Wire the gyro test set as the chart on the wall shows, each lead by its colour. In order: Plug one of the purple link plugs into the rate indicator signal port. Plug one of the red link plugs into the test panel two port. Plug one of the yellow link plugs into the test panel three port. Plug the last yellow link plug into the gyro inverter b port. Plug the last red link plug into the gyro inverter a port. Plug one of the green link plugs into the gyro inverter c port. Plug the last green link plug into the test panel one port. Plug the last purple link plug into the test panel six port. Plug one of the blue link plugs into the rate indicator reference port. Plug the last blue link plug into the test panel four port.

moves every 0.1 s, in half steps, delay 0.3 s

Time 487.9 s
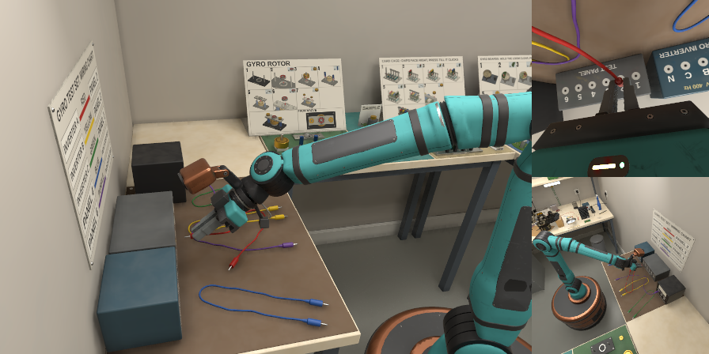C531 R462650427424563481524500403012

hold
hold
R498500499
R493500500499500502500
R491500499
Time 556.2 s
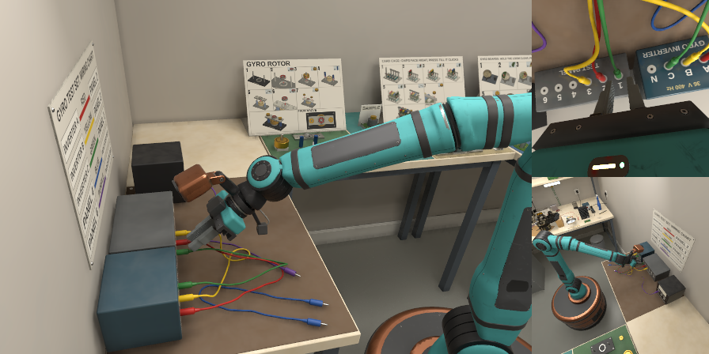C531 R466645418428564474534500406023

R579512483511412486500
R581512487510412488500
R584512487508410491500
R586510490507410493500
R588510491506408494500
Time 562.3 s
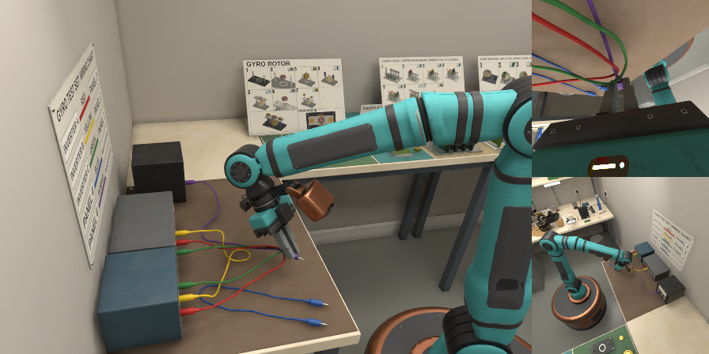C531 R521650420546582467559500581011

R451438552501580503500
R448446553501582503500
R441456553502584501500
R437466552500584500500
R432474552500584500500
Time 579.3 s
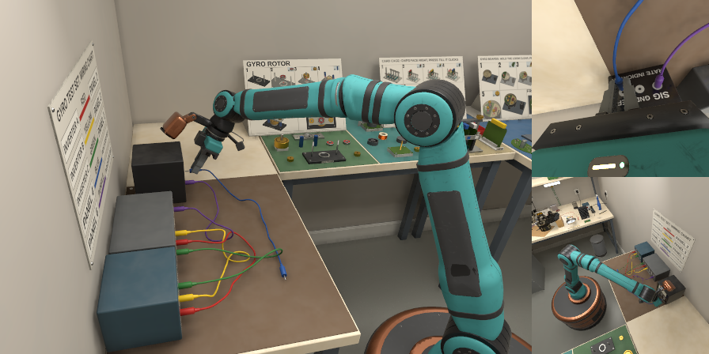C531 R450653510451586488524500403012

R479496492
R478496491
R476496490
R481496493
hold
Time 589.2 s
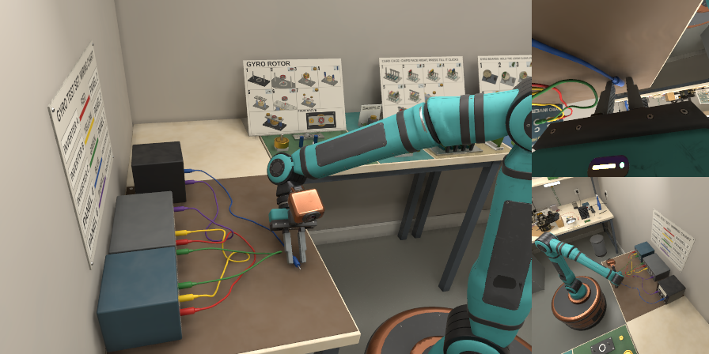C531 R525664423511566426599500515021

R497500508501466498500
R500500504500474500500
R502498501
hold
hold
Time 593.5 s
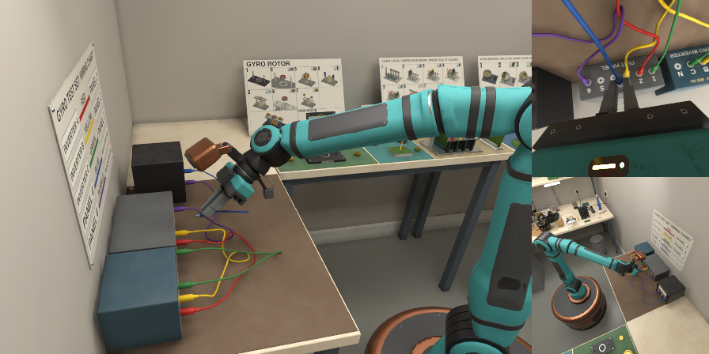C531 R463646444429568479528499404011

R484522495
hold
hold
R501498498
hold
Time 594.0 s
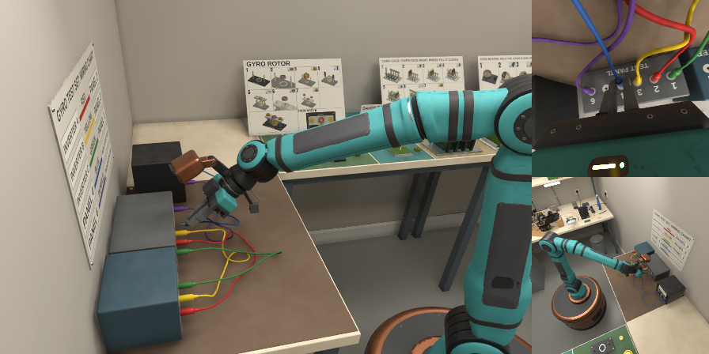C531 R458652444428567482525500403011

hold
R496496500500502500500
R490496501499504502500
R488498500
R489498498
R488498497
R484496495
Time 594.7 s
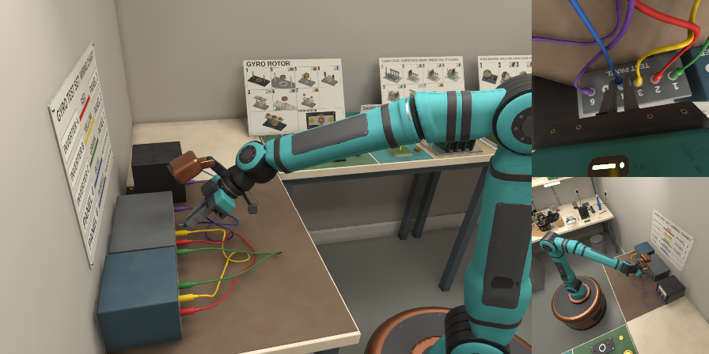C531 R456652444428567482523500403011

R483496494
R481496493
R478496493
R476498492
R480498494
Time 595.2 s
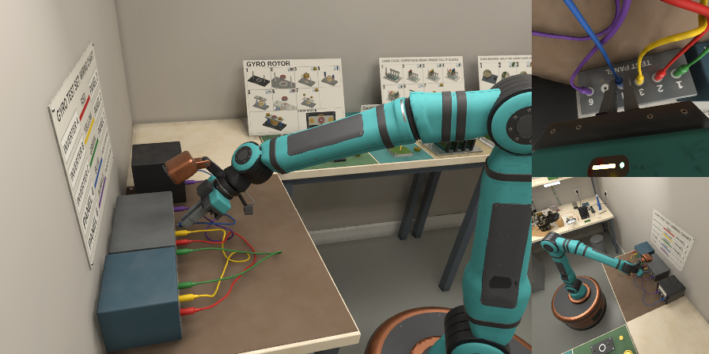C531 R454652443428567482523499403011

hold
hold
hold
R497496498
R503496499
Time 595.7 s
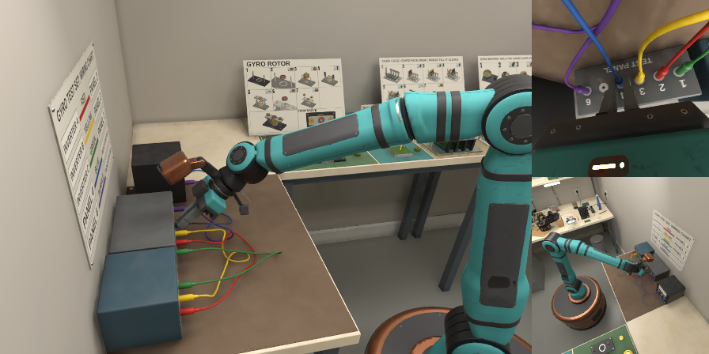C531 R452652443428567482523499403011

hold
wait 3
R501496498502500501512
hold
hold
hold
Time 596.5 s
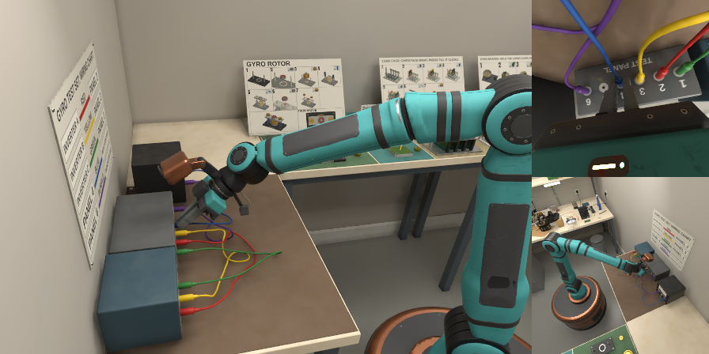C531 R452652443428567482523499403011

R506496499
R512484500
R524468503
R543438506
R562408506
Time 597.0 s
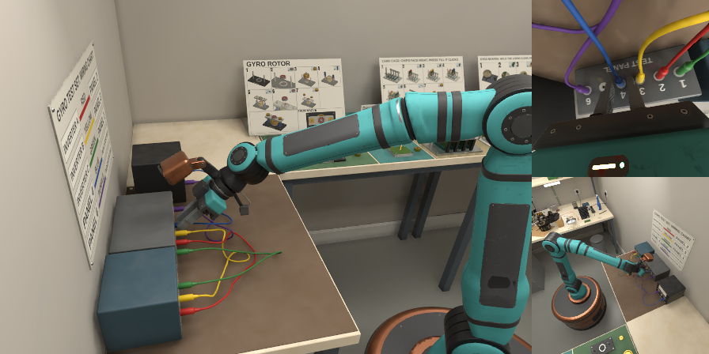C531 R452652443428567483523500403023

R574382502
R580366493500498500500
R577360487
R573362485500500500523
R566376485
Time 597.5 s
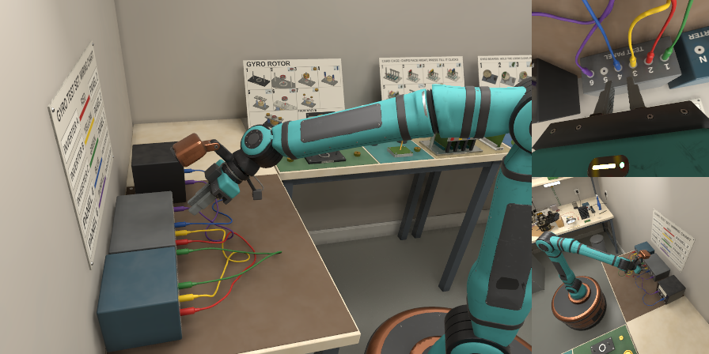C531 R464633443427567482524500403023

R558394487500502500540
R544420490500500500526
R533442492
R519466496500500500500
hold
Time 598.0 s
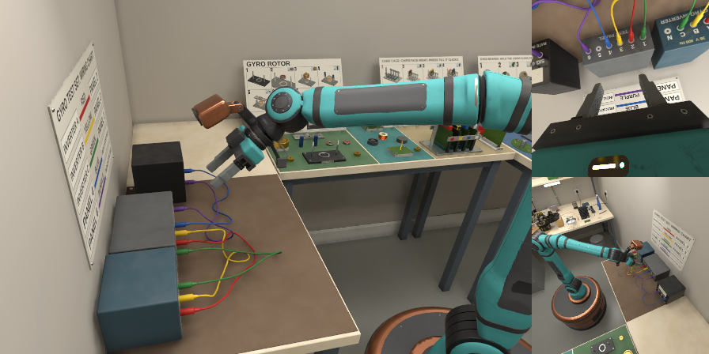C531 R474613441427567483523500403070

hold
hold
hold
hold
hold
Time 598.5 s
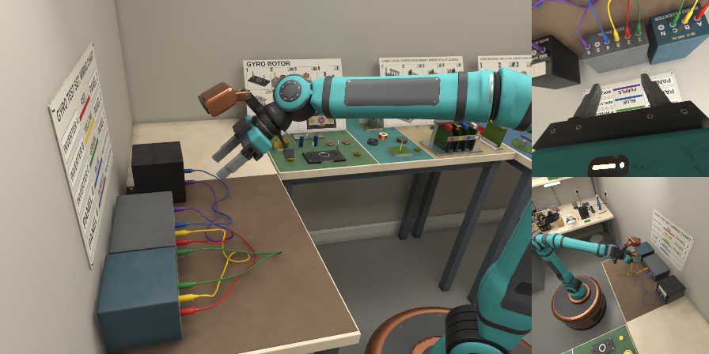C531 R477610441427567483523500403070

R503498499
hold
hold
hold
hold
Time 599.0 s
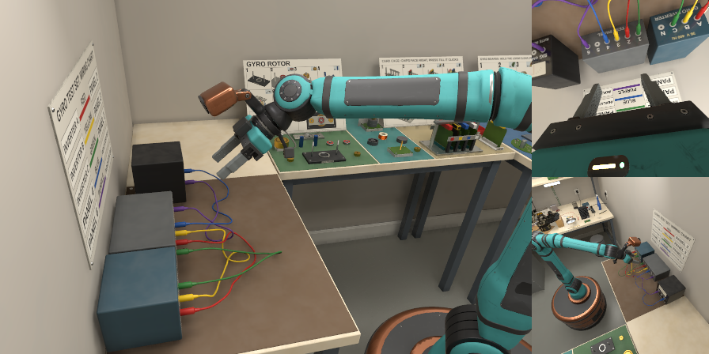C531 R477610441427567483523500403070

hold
hold
hold
hold
hold
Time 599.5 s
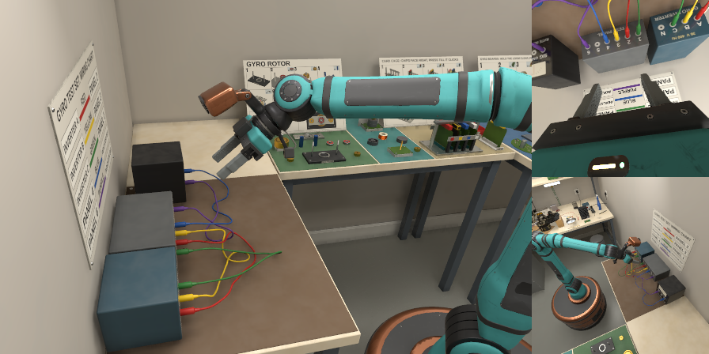C531 R477610441427567483523500403070

done
